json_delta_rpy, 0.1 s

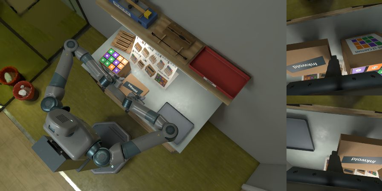R 557 -102 118, 50 -2 -86, 4 100 0, 0. L 564 126 116, 50 -1 -87, 3 100 1, 0. Base. Camera 282 -463 1723, 17 22 -96, 67 -74 -5

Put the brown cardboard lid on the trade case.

{"right": {"position": {"x": 3.3, "y": 3.8, "z": 17.8}, "rotation": {"roll": -0.2, "pitch": 0.0, "yaw": 0.3}}, "left": {"position": {"x": 2.7, "y": 4.3, "z": 17.4}}}
